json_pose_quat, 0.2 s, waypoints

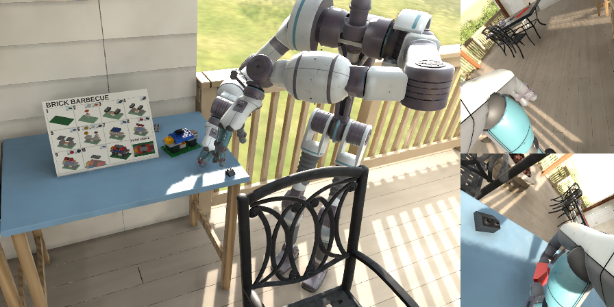R 432 -414 808, 26 -32 -91, 88 47 9, 14, tips 25 34 133, 26 80 135, 9 56 78. L 682 -127 1126, 0 0 -100, -100 0 0, 119, tips 21 14 152, 30 -130 154, 6 -130 154. Base. Camera 1585 393 1803, -72 -42 -56, -54 84 7
{"right": {"position": [0.432, -0.414, 0.808], "rotation": [0.196, 0.513, 0.833, -0.069], "gripper": 0.014, "thumb": [0.025, 0.034, 0.133], "index": [0.026, 0.080, 0.135], "middle": [0.009, 0.056, 0.078]}, "left": {"position": [0.682, -0.127, 1.126], "rotation": [0.001, -0.707, 0.707, 0.000], "gripper": 0.119, "thumb": [0.021, 0.014, 0.152], "index": [0.030, -0.130, 0.154], "middle": [0.006, -0.130, 0.154]}, "base": [0.000, 0.000, 0.000]}

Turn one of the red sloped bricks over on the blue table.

{"right": {"position": [0.444, -0.418, 0.790], "rotation": [0.243, 0.500, 0.826, -0.096], "gripper": 0.000, "thumb": [0.025, 0.038, 0.131], "index": [0.027, 0.072, 0.133]}}
